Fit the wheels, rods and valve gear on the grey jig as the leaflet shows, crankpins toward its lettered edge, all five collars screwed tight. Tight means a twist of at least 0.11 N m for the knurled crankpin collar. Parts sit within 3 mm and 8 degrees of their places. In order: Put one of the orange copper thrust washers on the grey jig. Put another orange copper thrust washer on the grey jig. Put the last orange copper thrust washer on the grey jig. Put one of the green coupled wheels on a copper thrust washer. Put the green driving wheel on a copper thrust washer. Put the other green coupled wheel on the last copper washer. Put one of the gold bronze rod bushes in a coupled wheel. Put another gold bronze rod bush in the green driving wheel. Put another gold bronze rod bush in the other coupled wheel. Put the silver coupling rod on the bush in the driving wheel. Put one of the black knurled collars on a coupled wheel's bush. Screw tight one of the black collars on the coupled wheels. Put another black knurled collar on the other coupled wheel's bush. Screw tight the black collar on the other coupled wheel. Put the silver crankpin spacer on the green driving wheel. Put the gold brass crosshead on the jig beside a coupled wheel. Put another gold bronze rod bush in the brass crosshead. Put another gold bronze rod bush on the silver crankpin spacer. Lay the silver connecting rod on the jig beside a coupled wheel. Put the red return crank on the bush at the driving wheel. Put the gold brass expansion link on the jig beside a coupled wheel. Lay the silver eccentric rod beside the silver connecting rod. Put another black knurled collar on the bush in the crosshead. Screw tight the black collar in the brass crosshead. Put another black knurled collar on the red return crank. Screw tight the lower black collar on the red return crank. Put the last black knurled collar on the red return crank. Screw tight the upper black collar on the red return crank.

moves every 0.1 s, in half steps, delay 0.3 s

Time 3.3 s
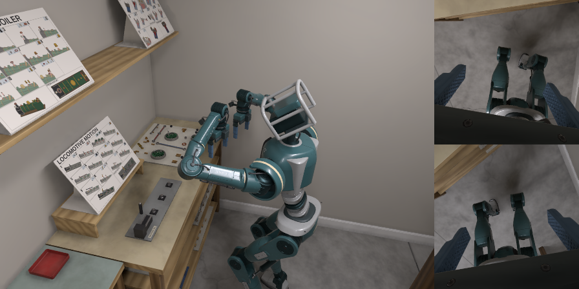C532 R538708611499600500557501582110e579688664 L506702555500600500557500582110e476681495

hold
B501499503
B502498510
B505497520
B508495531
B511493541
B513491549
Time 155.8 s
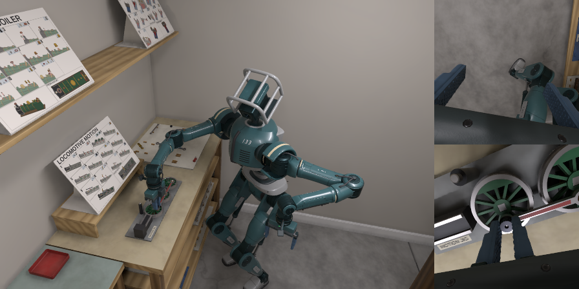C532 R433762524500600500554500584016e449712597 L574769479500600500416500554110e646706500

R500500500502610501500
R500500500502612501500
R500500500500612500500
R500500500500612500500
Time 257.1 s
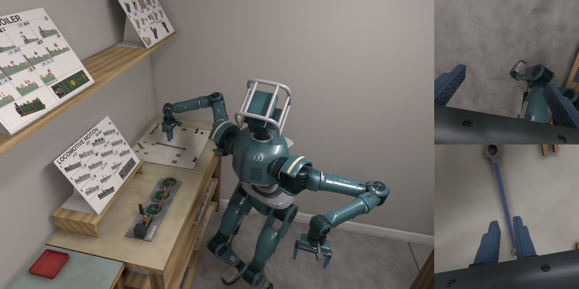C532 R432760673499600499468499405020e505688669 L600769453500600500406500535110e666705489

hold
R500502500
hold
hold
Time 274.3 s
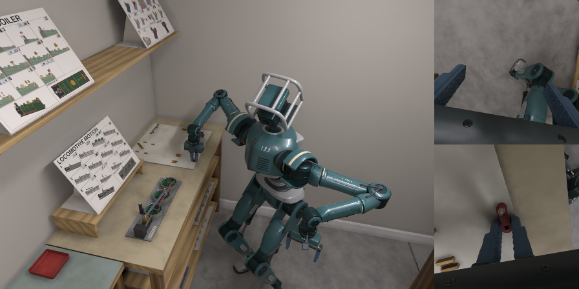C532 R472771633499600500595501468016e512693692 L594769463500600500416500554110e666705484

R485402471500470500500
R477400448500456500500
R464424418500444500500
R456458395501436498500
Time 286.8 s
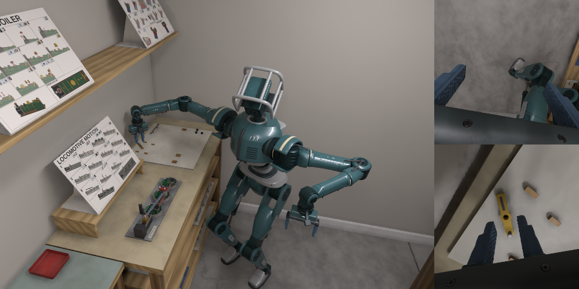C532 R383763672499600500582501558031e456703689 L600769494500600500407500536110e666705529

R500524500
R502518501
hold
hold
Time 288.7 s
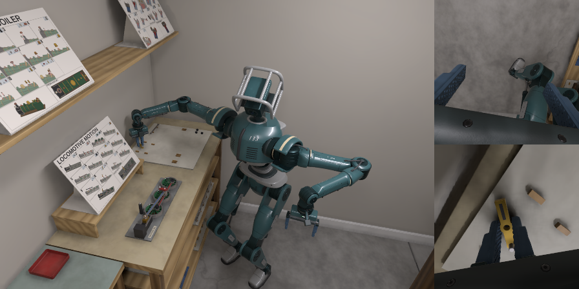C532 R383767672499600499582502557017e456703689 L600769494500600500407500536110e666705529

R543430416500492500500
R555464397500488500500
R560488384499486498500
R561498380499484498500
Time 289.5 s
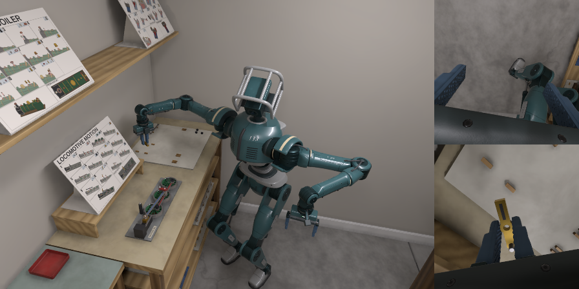C532 R400747640498600499574502567017e457702690 L600769494500600500407500536110e666705529

R552502375500478500500e448512438
R546502374500478500500e445510425
R538500374498478499500e447506413
R530500371500476500500e448510399
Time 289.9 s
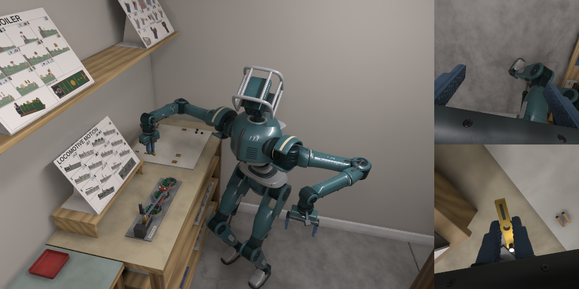C532 R413748615498600499564502577017e450704682 L600769494500600500407500536110e666705529

R521500369500478500500
R512502369500478500500
R502502368500478500500
R491500369498480499500
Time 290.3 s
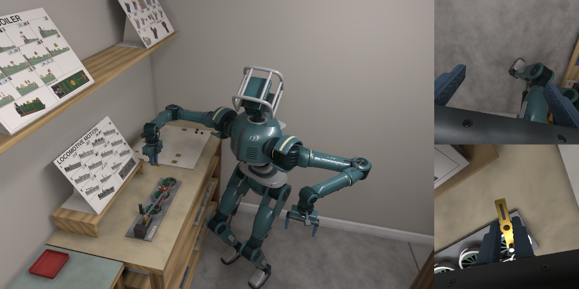C532 R421748586499600499549501587017e437707658 L600769494500600500407500536110e666705529

R481500371498482499500
R474500373499482502500
R474500381499484502500
R474500389499488502500
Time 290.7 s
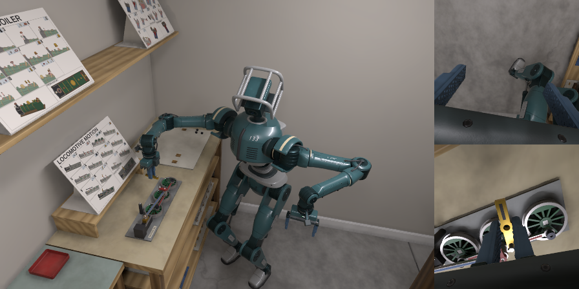C532 R421748561500600499537501593017e434708637 L600769494500600500407500536110e666705529

R476502405498492501500
R478504420498492501500
R480506435
R485510448499496502500
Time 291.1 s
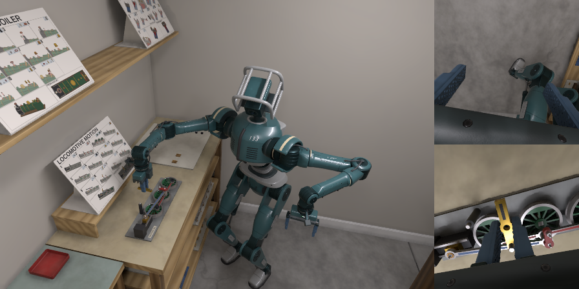C532 R417748537500600500527500596017e437706610 L600769494500600500407500535110e666705529

R489516470
R494518490
R496514501
hold
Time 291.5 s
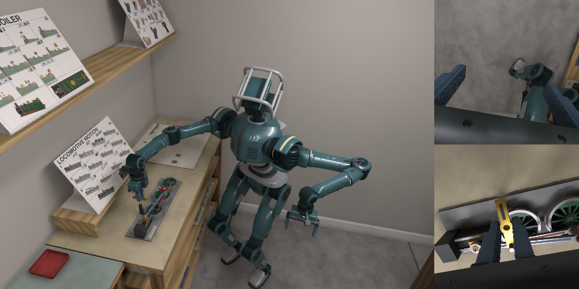C532 R414750524500600499524501597017e447704591 L600769494500600500407500535110e666705529

R499502502
hold
hold
hold
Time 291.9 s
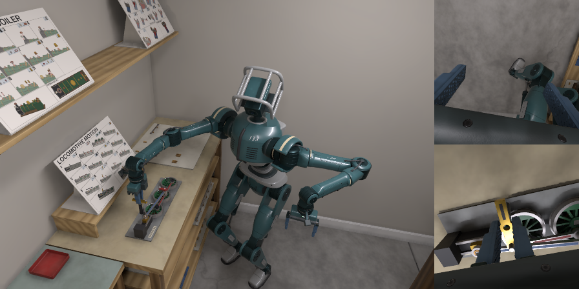C532 R413752524499600499524501597017e447705591 L600769494500600500407500536110e666705529

R498502499
R497506497
R499508498
R498508499
R498508499
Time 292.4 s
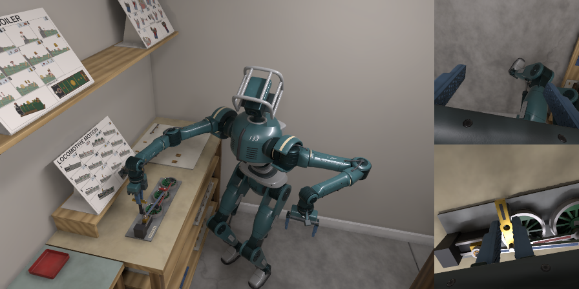C532 R413753523500600499524501597017e447705591 L600769494500600500407500535110e666705530

R500510500
R502510501
R500512500
R500508500
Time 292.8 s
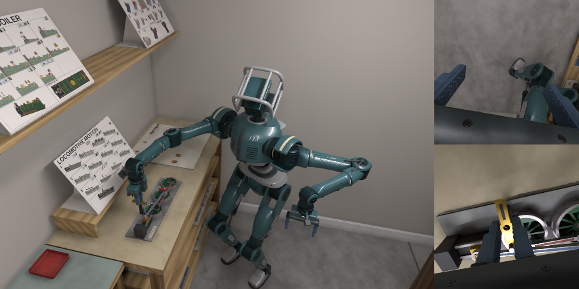C532 R413754523500600499524501597017e447706590 L600769494500600500407500536110e666705530

R500508500
hold
R500506500
hold
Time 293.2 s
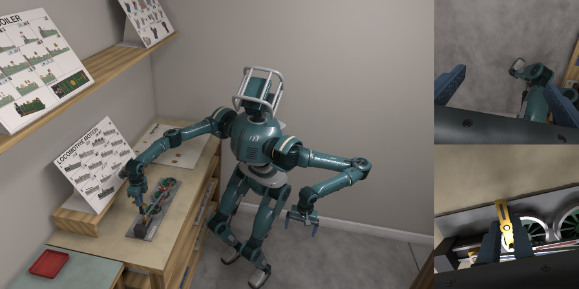C532 R413756523499600499524501597017e447707590 L600769494500600500407500535110e666705530

hold
R500500500
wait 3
R500500500500500500515
R500500500500500500508
hold
hold
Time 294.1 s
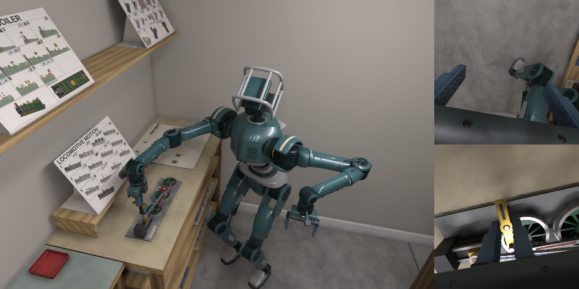C532 R413756523499600499524501597018e447707590 L600769494500600500407500536110e666705529

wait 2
R500486500
R500474506
R504472532500504500500
R509480567500506500494
R513490597501512498500
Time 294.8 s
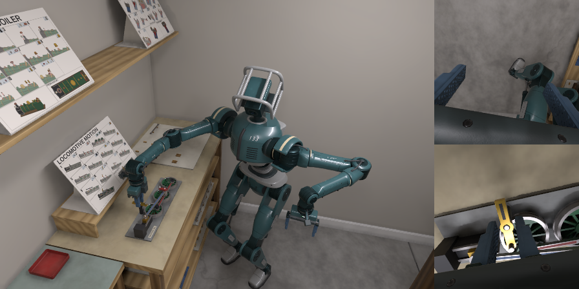C532 R413755523499600499524501597025e447706591 L600769494500600500407500536110e666705530

R517494616501518498500
R518498625501522498500
R519500631501526498500
R521500632501528498500
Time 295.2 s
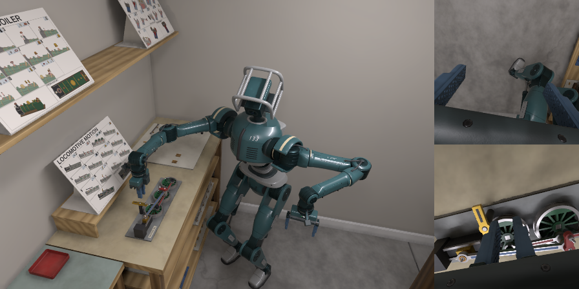C532 R415751538499600499530501595019e437707613 L600769494500600500407500536110e666705530

R521500632501532498500
R521500632501534498500
R517500631501536498500
R514500632501538498500
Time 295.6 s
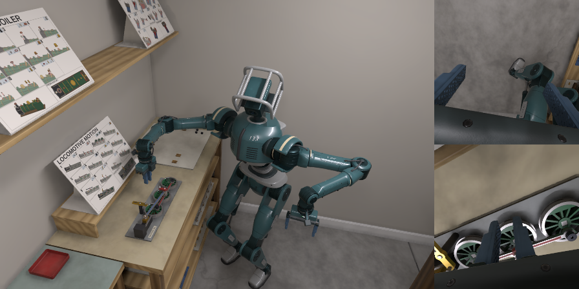C532 R417751562499600499545502589019e434709634 L600769494500600500407500536110e666705530

R512500632501538498500
R509500631501540498500
R504500632501540498500
R500498632501540498500
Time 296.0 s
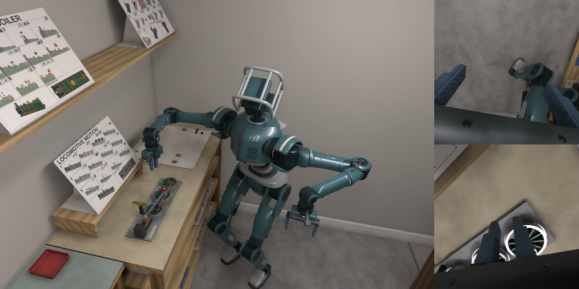C532 R421751593499600498568502573019e441707668 L600769494500600500407500535110e666705530

R495498633502542499500
R491498628502540499500
R486500629500540500500
R484500630500540500500e577484554
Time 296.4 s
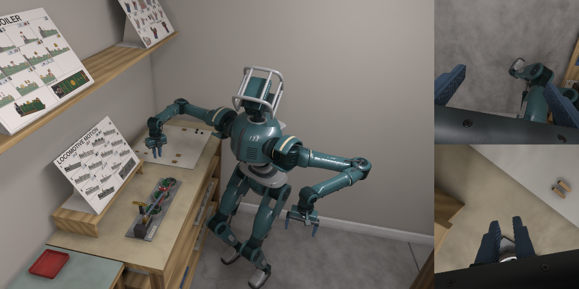C532 R421751617499600498585502553019e453704685 L600769494500600500407500535110e666705530

R479500631500538500500e568488541
R475500626502536501500e552494529
R472500629502536501500
R470498627500532500500
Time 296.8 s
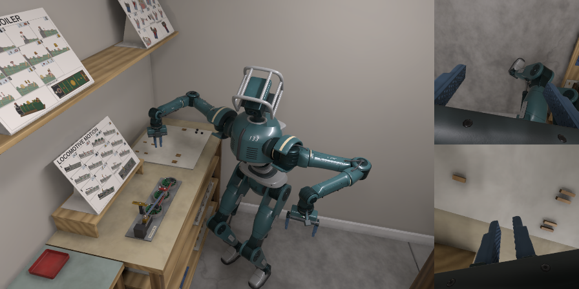C532 R418751644499600499596501526019e469699699 L600769494500600500407500536110e666705530

R470500629500530500500
R471500625502528501500
R471500625502526501500e504500501
R471500625502522501500e488508497
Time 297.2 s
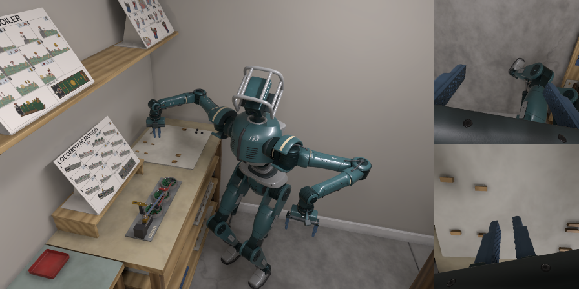C532 R411750674499600498600501498019e480696705 L600769494500600500407500535110e666705530

R469500622502518501500
R471502616502514501500
R475506603
R479514587
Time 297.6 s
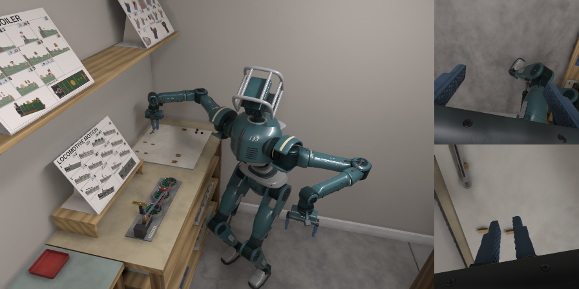C532 R404751700499600498598501480019e478697704 L600769494500600500407500536110e666705530

R481526570
R485536548
R491540527
R494534509
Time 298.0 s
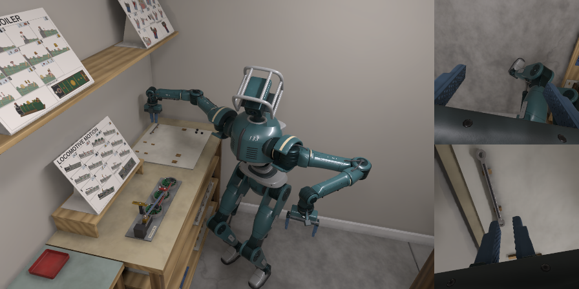C532 R399752719499600498597501476019e473698701 L600769494500600500407500535110e666705530

R498522501
R499514498
hold
R500502500
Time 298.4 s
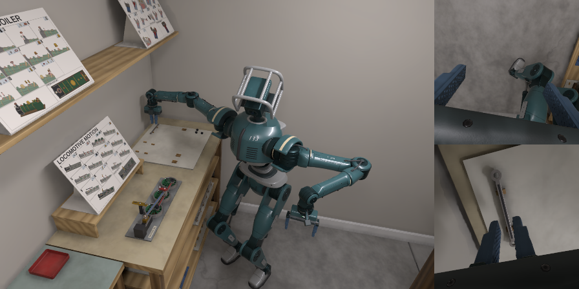C532 R397760726499600499597501476019e467700698 L600769494500600500407500535110e666705529

R500502500
hold
hold
R500502500
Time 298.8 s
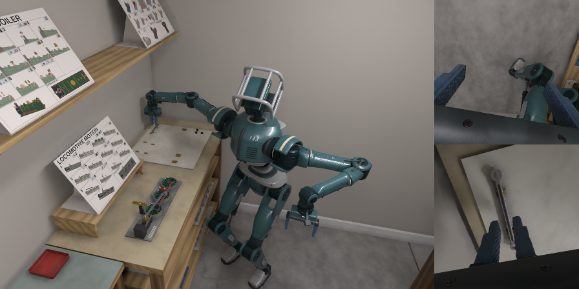C532 R397761726499600499597501476019e467700698 L600769494500600500407500535110e666705529

R499512498
R499524498499502502500
R499530498
R500530500
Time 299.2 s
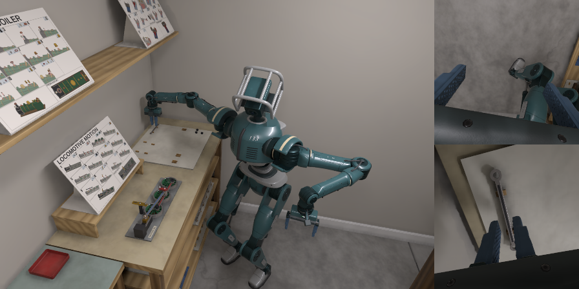C532 R397762726499600499597501476019e467701698 L600769494500600500407500536110e666705529

R498524499
R498518501
R500510500
hold
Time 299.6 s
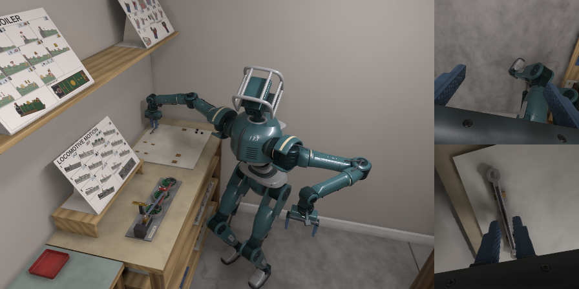C532 R397768725498600499597502475019e466702698 L600769494500600500407500536110e666705529

hold
R500498500500500500481
hold
R500500500
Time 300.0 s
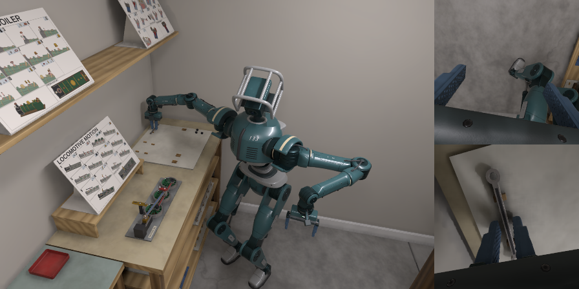C532 R397770725498600499597502475019e466702697 L600769494500600500407500535110e666705529

hold
hold
hold
R501474498e513500506
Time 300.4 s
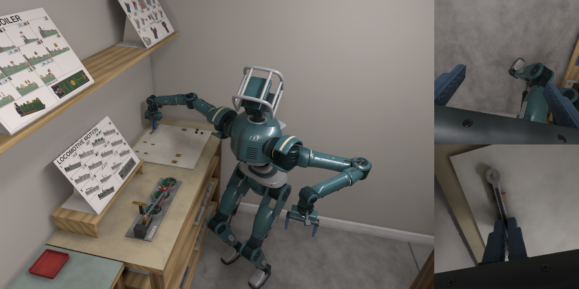C532 R397770725498600499597502475006e466702697 L600769494500600500407500535110e666705529

R500442494
R503412480
R506400462
R508410430
R512436402500502500500
